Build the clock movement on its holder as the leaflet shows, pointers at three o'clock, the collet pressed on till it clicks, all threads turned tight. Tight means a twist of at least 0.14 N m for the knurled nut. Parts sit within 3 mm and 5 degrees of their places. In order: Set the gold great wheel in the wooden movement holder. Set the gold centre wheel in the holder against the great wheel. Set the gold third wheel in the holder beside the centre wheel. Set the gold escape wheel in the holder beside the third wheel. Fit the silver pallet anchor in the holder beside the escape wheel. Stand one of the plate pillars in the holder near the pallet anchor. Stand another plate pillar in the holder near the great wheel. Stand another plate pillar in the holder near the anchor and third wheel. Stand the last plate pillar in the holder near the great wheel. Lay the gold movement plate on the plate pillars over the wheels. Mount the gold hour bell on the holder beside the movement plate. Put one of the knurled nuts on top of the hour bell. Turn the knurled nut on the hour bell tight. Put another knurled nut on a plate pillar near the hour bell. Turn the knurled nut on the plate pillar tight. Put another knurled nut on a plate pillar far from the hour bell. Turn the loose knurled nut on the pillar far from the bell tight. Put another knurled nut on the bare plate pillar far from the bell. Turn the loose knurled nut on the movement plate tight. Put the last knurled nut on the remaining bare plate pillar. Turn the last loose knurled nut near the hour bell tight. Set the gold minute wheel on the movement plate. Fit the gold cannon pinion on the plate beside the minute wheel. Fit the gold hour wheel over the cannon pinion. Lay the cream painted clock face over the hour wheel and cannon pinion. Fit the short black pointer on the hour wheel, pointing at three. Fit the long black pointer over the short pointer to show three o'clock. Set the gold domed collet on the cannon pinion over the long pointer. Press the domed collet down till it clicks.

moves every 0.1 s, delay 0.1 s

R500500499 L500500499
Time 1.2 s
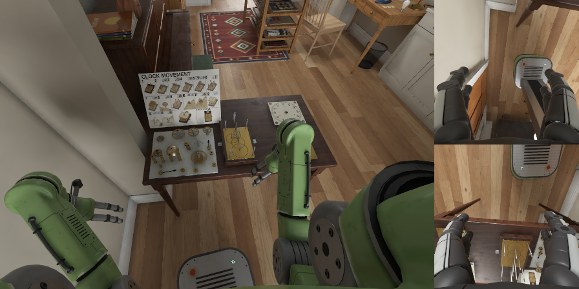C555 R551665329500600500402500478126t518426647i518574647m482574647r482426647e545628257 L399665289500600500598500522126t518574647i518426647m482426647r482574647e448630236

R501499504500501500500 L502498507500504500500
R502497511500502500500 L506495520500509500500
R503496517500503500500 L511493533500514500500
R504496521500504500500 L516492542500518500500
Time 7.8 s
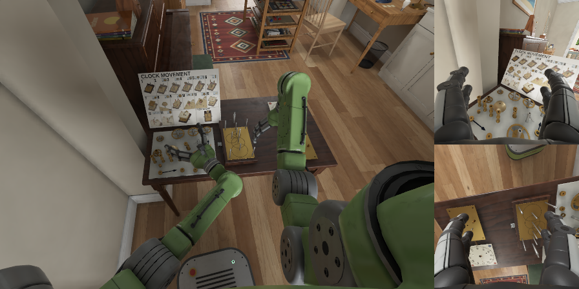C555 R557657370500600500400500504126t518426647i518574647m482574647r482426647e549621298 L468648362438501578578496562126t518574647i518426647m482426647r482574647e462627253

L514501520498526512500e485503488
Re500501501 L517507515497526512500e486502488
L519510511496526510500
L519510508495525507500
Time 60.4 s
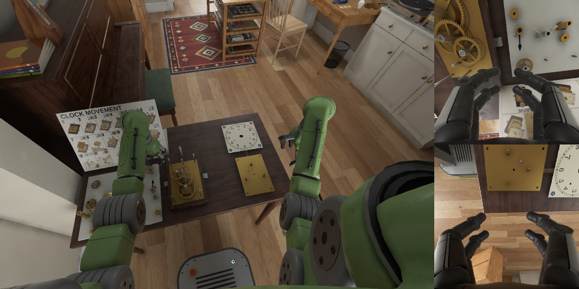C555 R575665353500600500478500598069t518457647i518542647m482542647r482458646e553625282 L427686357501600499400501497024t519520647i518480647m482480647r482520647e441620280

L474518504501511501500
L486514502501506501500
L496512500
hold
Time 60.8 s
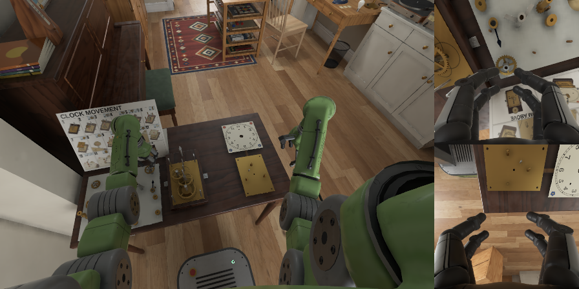C555 R575665352500600500478500598069t518457647i518542647m482542647r482458646e553625282 L418694359501600499401501512024t519520647i518480647m482480647r482520647e436620285

hold
L500500499
L500500499
L500500499
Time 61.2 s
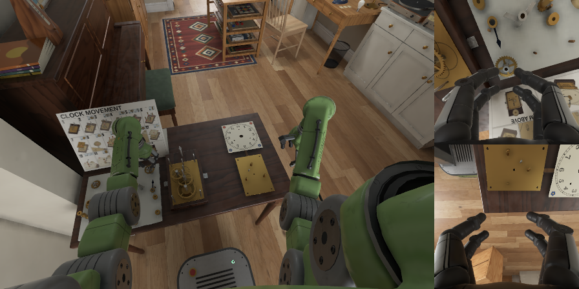C555 R575665352500600500478500598069t518457647i518542647m482542647r482458646e553625282 L418695359500600500401500512024t519520647i518480647m482480647r482520647e436621285

L501505500
L501511500
L501513499
L500511499
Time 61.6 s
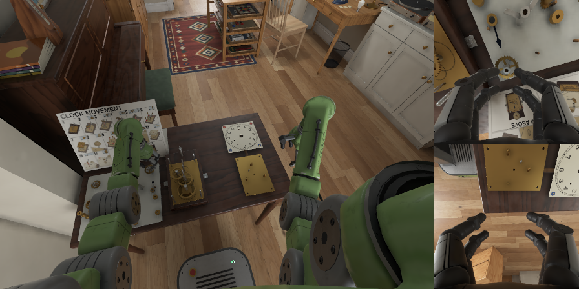C555 R575665352500600500478500598069t518457647i518542647m482542647r482458646e553625282 L418698360500600500401500511024t519520647i518480647m482480647r482520647e436621285

L500506499
hold
hold
hold
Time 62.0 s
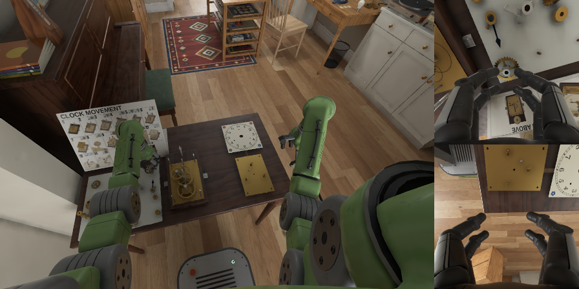C555 R575665353500600500478500598069t518457647i518542647m482542647r482458646e553625282 L418700360500600500401500512024t519520647i518480647m482480647r482520647e436622286

L500502498i500500499
L501503498
hold
hold
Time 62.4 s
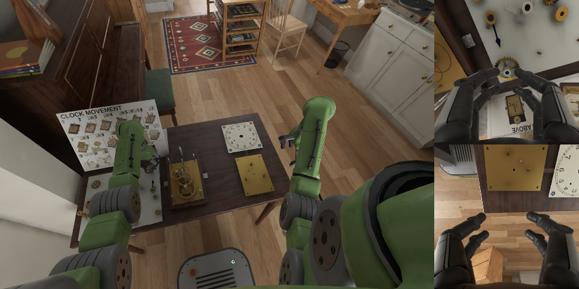C555 R575665353500600500478500598069t518457647i518542647m482542647r482458646e553625282 L418700360500600500401500512024t519520647i518481646m482480647r482520647e436622286

L500502497t500497500i500501501m500503500r500497500
Lt500495500i500503501m500505500r500495500
Lt500495500m500505500r500495500
Lt500495500i500504500m500505500r500495500
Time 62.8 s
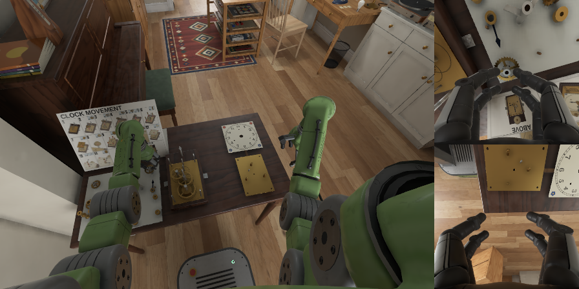C555 R575665353500600500478500598069t518457647i518542647m482542647r482458646e553625282 L418700360500600500401500512019t519517647i518482646m482484647r482517647e436622286

Lt500495500i500505500m500505500r500495500
Lt500495500i500505500m500505500r500495500
Lt500495500i500504500m500506500r500495500
Lt500500499i500500501m500506500r500495500
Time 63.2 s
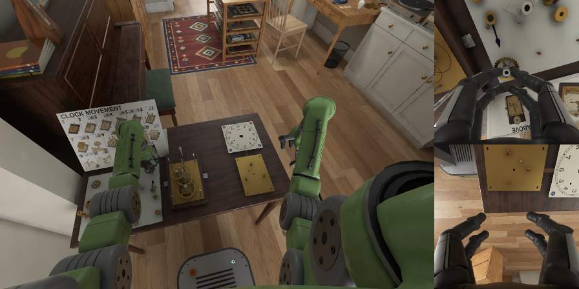C555 R575665353500600500478500598069t518457647i518542647m482542647r482458646e553625282 L418700360500600500401500512010t519512647i518486647m482489647r482511647e436622286

Li500499500m500506500r500494500
Lt500496498i500504498m500504498r500496498
Lt500490497i500511496m500510495r500490495
Lt500485495i500518493m500516491r500484491
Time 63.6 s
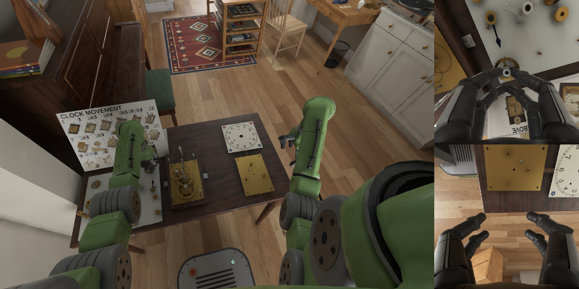C555 R574665353500600500478500598069t518457647i518542647m482542647r482458646e553625282 L418700360500600500401500512009t519512646i518487646m482494647r482507647e436622286

L500500498t500485494i500520491m500518490r500482490
L501492498
L501483498t500487494i500520491r500483491
L500474499
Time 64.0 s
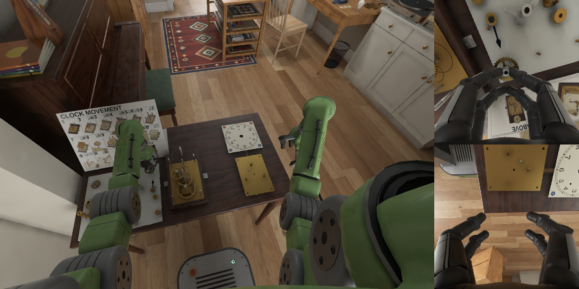C555 R575665352500600500478500598069t518457647i518542647m482542647r482458646e553625282 L419698359500600500401500512007t519510646i518487646m482495646r482506645e436622285

L502472498500501500500
L514475498500507500500
L527480498500513500500
L538480499499517500500
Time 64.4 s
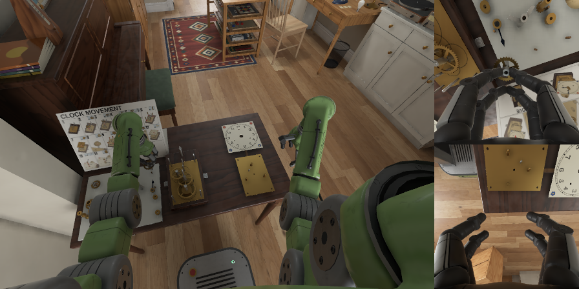C555 R575665352500600500478500598069t518457647i518542647m482542647r482458646e553625282 L423688359500600501402499519007t519510646i518487646m482495646r482506645e438620283

L544479498499519499500e517499499
L547481498500521499500e518501498
L548485497500523500500
L548486497499524500500
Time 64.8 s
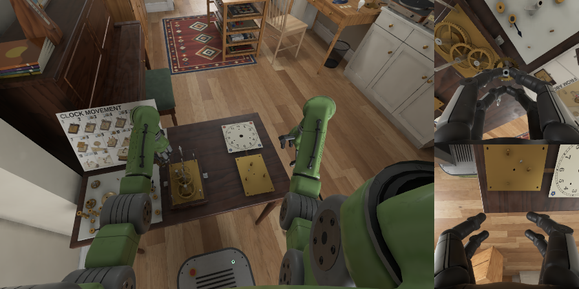C555 R574665352500600500478500598069t518457647i518542647m482542647r482458646e553625282 L441679359500600501411499546007t519510646i518487646m482495646r482506645e445620281

L546487496499523499500
L538489497500518499500
L528494497500512500500
L515502498499506500500
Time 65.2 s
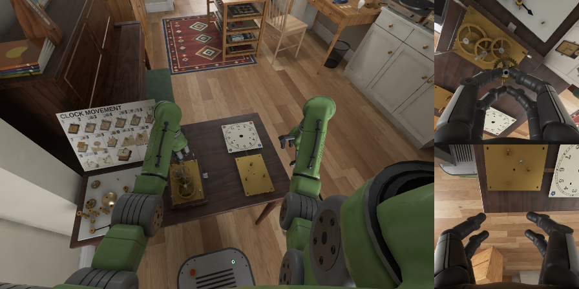C555 R574665353500600500478500598069t518457647i518542647m482542647r482458646e552625282 L459675358500600501429499570007t519510646i518487646m482495646r482506645e452619281

L504509499500502499500
L499509499
hold
L499499499500500500500
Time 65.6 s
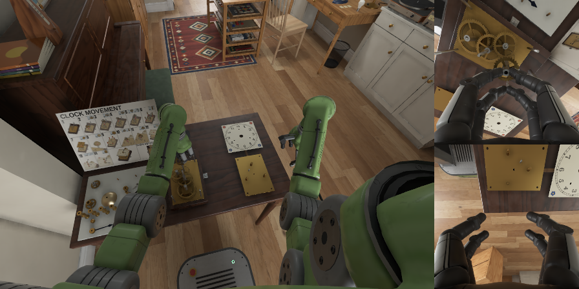C555 R574665352500600500478500598069t518457647i518542647m482542647r482458646e553625282 L462678358500600500432500573007t519510646i518487646m482495646r482506645e453620281

hold
hold
L499500499
L499500500
L499500500
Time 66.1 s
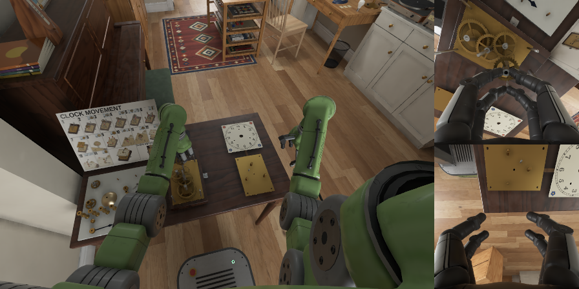C555 R574665353500600500478500598069t518457647i518542647m482542647r482458646e552625282 L462678358500600500432500573007t519510646i518487646m482495646r482506645e453620281

L499501499
L499502498
L499502498
L500502499
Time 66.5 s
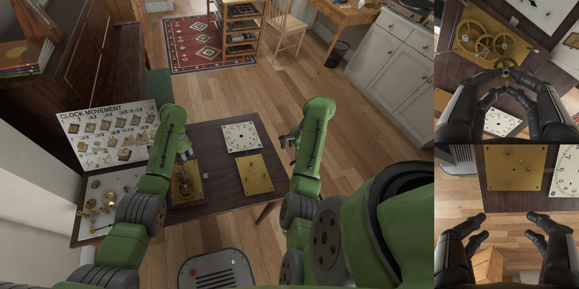C555 R574665352500600500478500598069t518457647i518542647m482542647r482458646e553625282 L462678358500600500432500573007t519510646i518487646m482495646r482506645e453620281

L500503499
hold
hold
hold
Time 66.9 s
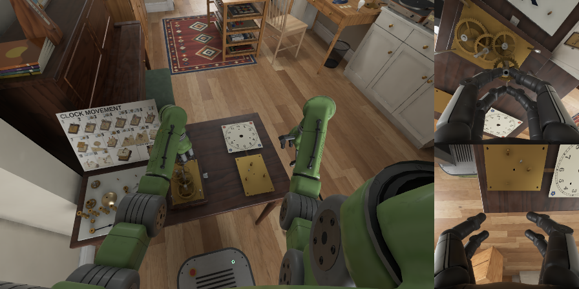C555 R574665352500600500478500598069t518457647i518542647m482542647r482458646e553625282 L462680358500600500432500573007t519510646i518487646m482495646r482506645e453620281

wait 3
L498499498
hold
L499499499499500500500
hold
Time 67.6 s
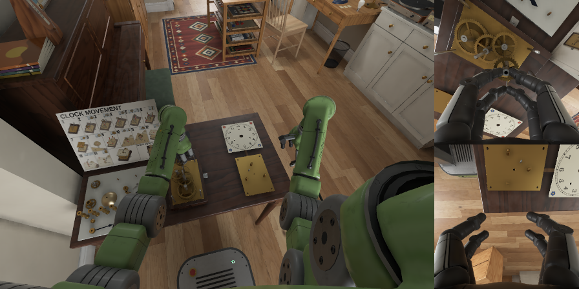C555 R574665353500600500478500598069t518457647i518542647m482542647r482458646e553625282 L462680358500600500432500573007t519510646i518487646m482495646r482506645e453620281

L500499499500500500500
L499500499
L499502499
L499507499
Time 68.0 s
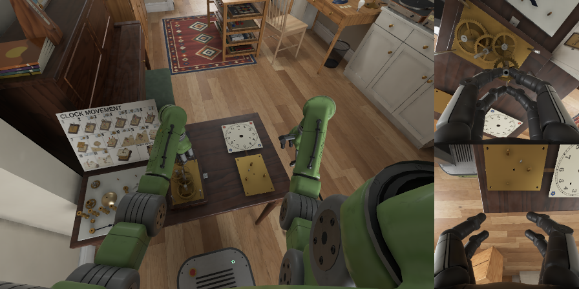C555 R574665352500600500478500598069t518457647i518542647m482542647r482458646e553625282 L462680358500600499432500573007t519510646i518487646m482495646r482506645e453620281

L499513498
L499516498
L500516499
L500517499
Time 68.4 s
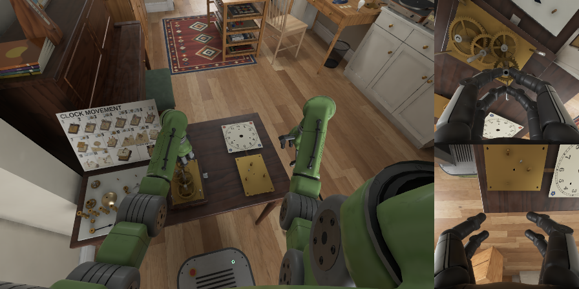C555 R574665353500600500478500598069t518457647i518542647m482542647r482458646e553625282 L462686358500600499432501573007t519510646i518487646m482495646r482506645e453622281

L499517498
L499513498
L499508499
L499504498
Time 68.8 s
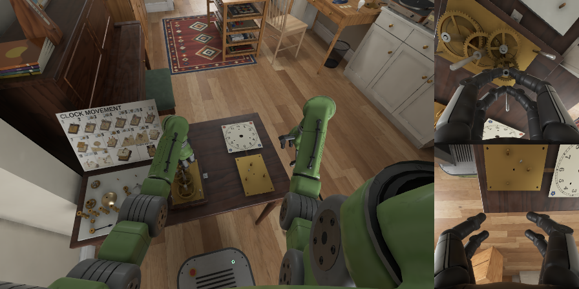C555 R574665352500600500478500598069t518457647i518542647m482542647r482458646e552625282 L462692358500600499432501573007t519510646i518487646m482495646r482506645e453624282

L499501498
hold
hold
Lt500493497i500511496m500509496r500491496
L499498499t500499500i500501500m500501500r500499500
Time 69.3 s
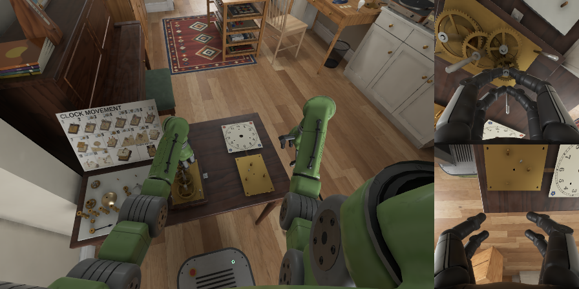C555 R574665352500600500478500598069t518457647i518542647m482542647r482458646e552625282 L462693358500600499432500573007t519510646i518487646m482495646r482506645e453624282

Lt500501500i500499500m500499500r500501500
L499497499t500501500i500499500m500499500r500501500
L499490498t500502499i500498499m500498499r500502499
L499480498t500503499i500498499m500498499r500502499
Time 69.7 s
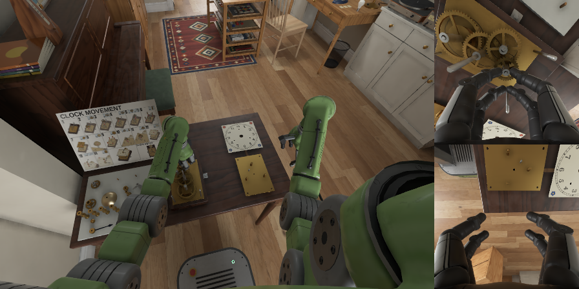C555 R574665352500600500478500598069t518457647i518542647m482542647r482458646e553625282 L462692358500600499432500573011t519512647i518485647m482493646r482508646e453624282

L500475499t500508500i500492500m500488500r500511500
L498473499i500494500r500511501
L490474494500501500500i500497500m500491501
L479477490500503500500
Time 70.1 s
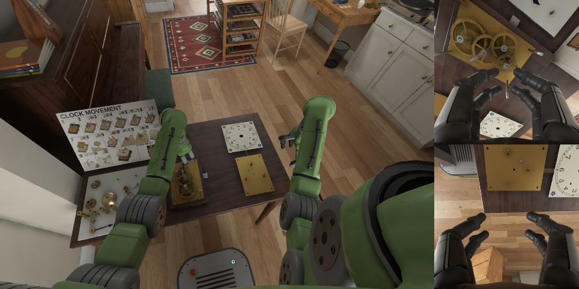C555 R574665353500600500478500598069t518457647i518542647m482542647r482458646e553625282 L461682358500600500432500573025t519520647i518479646m482483646r482517646e453621281

L466491484500504500500
L457505481500505500500m500499500r500501500
L454513479499505500500
L455515479499505500500m500499500
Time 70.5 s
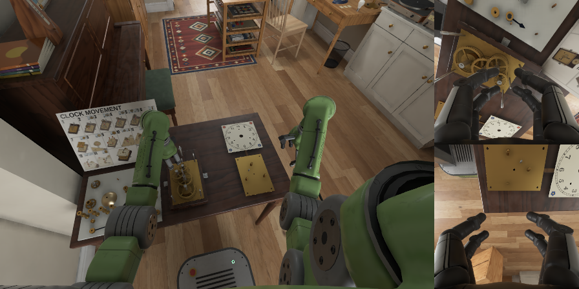C555 R574665353500600500478500598069t518457647i518542647m482542647r482458646e553625282 L446680351500600501436500577025t519520647i518479646m482481646r482520646e448623275

L455516479500505500500
L456516480500505500500
L456515480500506501500
L458514480500505501500
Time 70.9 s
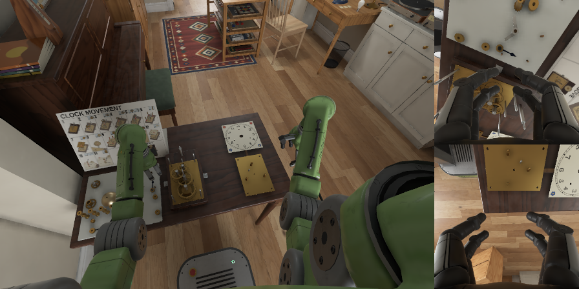C555 R575665353500600500478500598069t518457647i518542647m482542647r482458646e553625282 L427687343501600500443501582025t519520647i518479646m482480646r482520646e442628268

L465512483500504501500
L474510488500503501500
L486510493
L496510497
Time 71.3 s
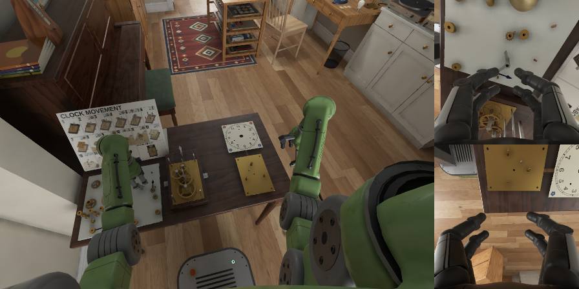C555 R575664353500600500478500598069t518457647i518542647m482542647r482458646e553625282 L413692337500600500447500585025t519520647i518479646m482480646r482520646e439631264

L500507499
hold
hold
hold
hold
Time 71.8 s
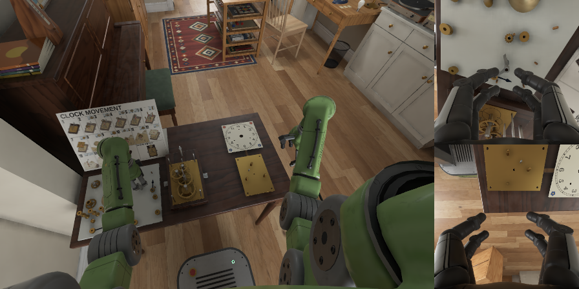C555 R575665353500600500478500598069t518457647i518542647m482542647r482458646e553625282 L413694337500600500447500585025t519520647i518479646m482480646r482520646e438632263

hold
hold
L501500499
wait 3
L500505500
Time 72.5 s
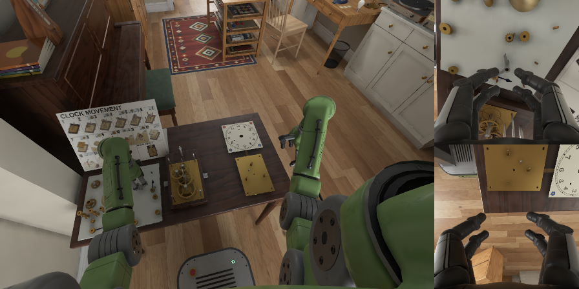C555 R575665353500600500478500598069t518457647i518542647m482542647r482458646e553625282 L413695337500600500447500585025t519520647i518479646m482480646r482520646e438632263

L501510500
L501511500
L501509500
L500506499
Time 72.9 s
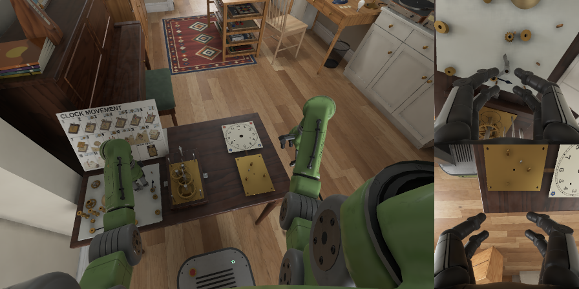C555 R575665353500600500478500598069t518457647i518542647m482542647r482458646e553625282 L414698337500600500447500585025t519520647i518479646m482480646r482520646e438632264

hold
hold
hold
L501500498
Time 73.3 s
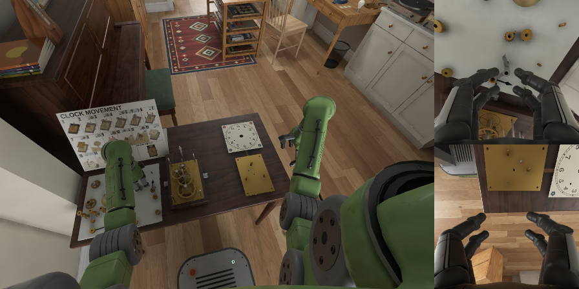C555 R575665353500600500478500598069t518457647i518542647m482542647r482458646e553625282 L413700337500600500447500585025t519520647i518479646m482480646r482520646e438633264

hold
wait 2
Lt500495500i500504500m500505500r500496500
hold
Lt500495500i500504500m500505500r500496500
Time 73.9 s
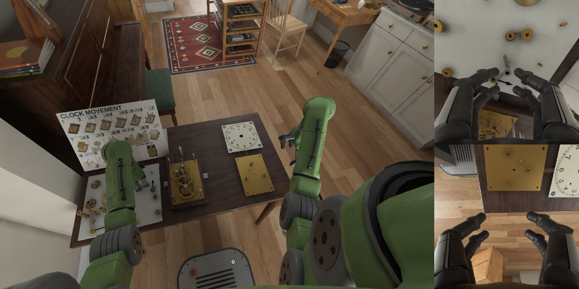C555 R575665353500600500478500598069t518457647i518542647m482542647r482458646e553625282 L414700337500600500447500585023t519519647i518480646m482481646r482519646e438633264

Lt500495500i500504500m500505500r500496500
Lt500495500i500504500m500505500r500496500
Lt500495500i500504500m500505500r500496500
Lt500495500i500504500m500505500r500496500
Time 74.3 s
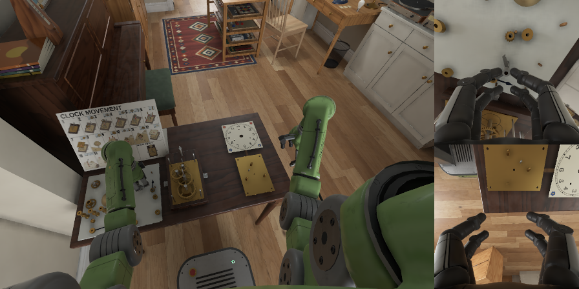C555 R575665353500600500478500598069t518457647i518542647m482542647r482458646e553625282 L414700337500600500447500585011t519512647i518485646m482487647r482514646e438633264

Lt500500499i500499500m500505500r500496500
L500500499t500501499m500505500r500496500
Lm500504500r500495500
Lm500503500r500495500
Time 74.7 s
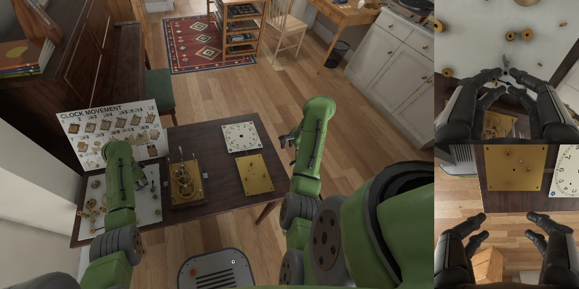C555 R575665353500600500478500598069t518457647i518542647m482542647r482458646e553625282 L414700337500600500447500585011t519511647i518484647m482493647r482509646e438633264

Lt500498500i500504499m500503499r500497499
Lt500493497i500511496m500511494r500490495
Lt500488495i500518492m500519490r500483491
L500494499t500487494i500519491m500520489r500481490
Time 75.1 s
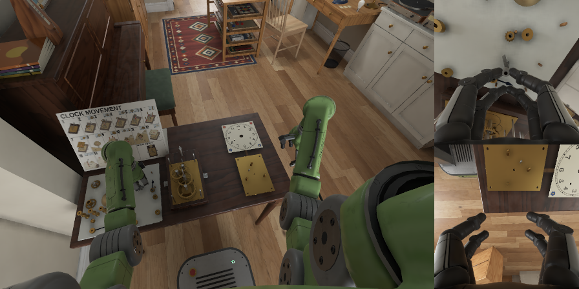C555 R575665353500600500478500598069t518457647i518542647m482542647r482458646e553625282 L414700337500600500447500585008t519510646i518486646m482495646r482507646e438633264

L500485499r500482490
L500478499i500518492
L500474499
L507475503e500495505
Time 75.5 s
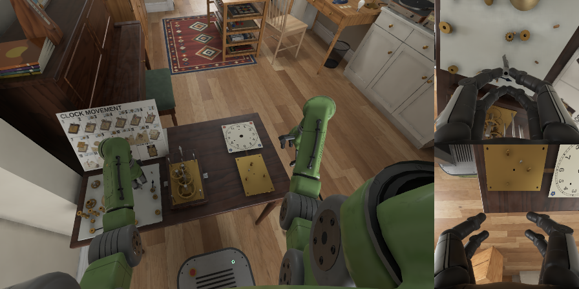C555 R575665353500600500478500598069t518457647i518542647m482542647r482458646e553625282 L414693337500600500447500585007t519510646i518487646m482496646r482506646e439632263

L518479511e503494510
L529480518e506492516
L536478522
L540477523
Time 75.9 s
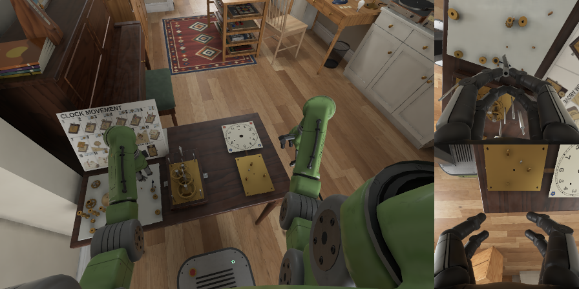C555 R575665353500600500478500598069t518457647i518542647m482542647r482458646e553625282 L423684343499600500447500585007t519510646i518487646m482496646r482506646e440629267

L540476524500499499500
L540476524
L540476524
L541483524
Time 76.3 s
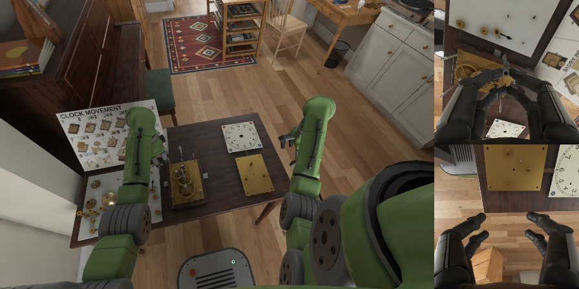C555 R575665353500600500478500598069t518457647i518542647m482542647r482458646e553625282 L440674353500600500447500585007t519510646i518487646m482496646r482506646e445623275

L541494524500499500500
L537503522
L530506517
L519509510501500499500
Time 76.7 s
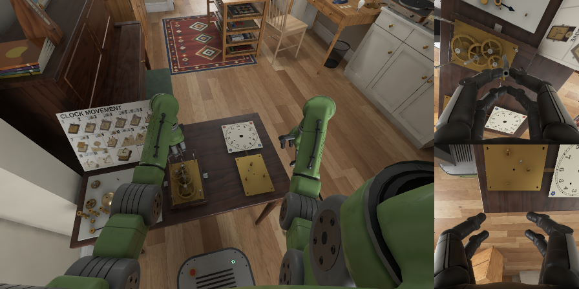C555 R574665352500600500478500598069t518457647i518542647m482542647r482458646e553625282 L457672364499600499446500584007t519510646i518487646m482496646r482506646e451616286

L507513503
L500511499
L498505499
hold
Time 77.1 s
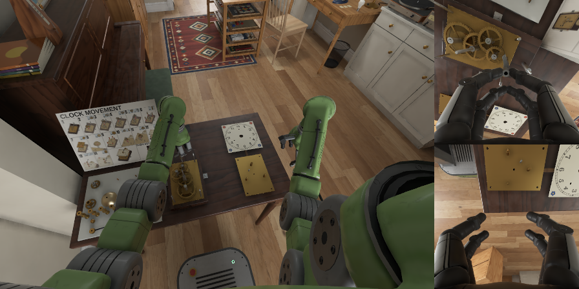C555 R574665352500600500478500598069t518457647i518542647m482542647r482458646e553625282 L461677366500600499446500584007t519510646i518487646m482496646r482506646e453616289

hold
hold
L499499499
L499499500500499500500
L499501500
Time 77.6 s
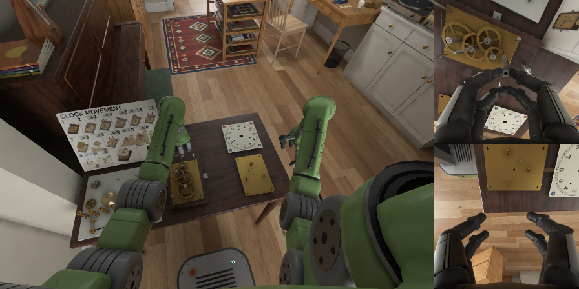C555 R574665352500600500478500598069t518457647i518542647m482542647r482458646e552625282 L460677366500600500446500584007t519510646i518487646m482496646r482506646e453616289

L499504499
L499504498
L499503498
L499503498
